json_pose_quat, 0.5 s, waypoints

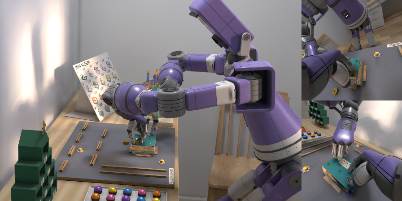R 435 19 77, -10 32 -94, 95 31 0, 13, tips 15 33 124, 23 61 125, 6 61 125, -10 41 66. L 476 112 75, -1 0 -100, 84 54 -1, 14, tips 15 -31 124, 24 -61 125, 5 -60 125, -10 -43 56. Base. Camera 365 1854 763, 4 -96 -28, -100 -5 6
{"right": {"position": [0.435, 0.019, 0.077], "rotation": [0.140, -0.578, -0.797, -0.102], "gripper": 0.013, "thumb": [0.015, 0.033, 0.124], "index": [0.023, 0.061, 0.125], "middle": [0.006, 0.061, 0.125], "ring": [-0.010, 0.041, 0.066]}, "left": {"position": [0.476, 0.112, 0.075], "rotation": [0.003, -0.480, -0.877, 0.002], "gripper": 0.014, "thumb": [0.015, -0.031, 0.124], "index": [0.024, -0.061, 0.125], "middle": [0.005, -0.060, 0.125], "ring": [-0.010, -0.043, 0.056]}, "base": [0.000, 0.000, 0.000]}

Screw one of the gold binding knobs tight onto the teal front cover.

{"right": {"position": [0.435, 0.018, 0.074], "rotation": [0.136, -0.579, -0.798, -0.100], "gripper": 0.015, "middle": [0.007, 0.064, 0.126]}, "left": {"rotation": [0.006, -0.531, -0.848, 0.000], "gripper": 0.000, "thumb": [0.015, -0.057, 0.114], "index": [0.021, -0.047, 0.120], "middle": [0.006, -0.049, 0.120], "ring": [-0.010, -0.042, 0.056]}}
